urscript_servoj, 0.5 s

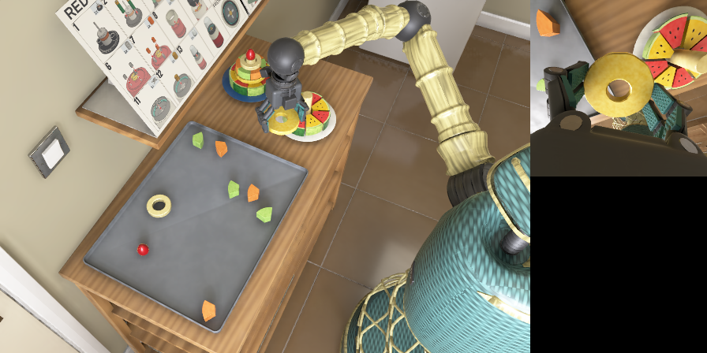R joints 125 59 81 111 -65 -103 -71, 621 -291 988, 0 0 -100, -82 -57 0, 96. Torso joints 379. Camera 481 570 2036, 11 -53 -84, -97 -22 1
servoj([2.1763, 1.0228, 1.4223, 1.9387, -1.1417, -1.7975, -1.2386])
rq_move(37)
set_torso([0.379])

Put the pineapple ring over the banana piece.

servoj([2.3052, 1.2004, 1.3391, 1.9663, -1.1452, -1.8891, -1.3764])
rq_move(41)
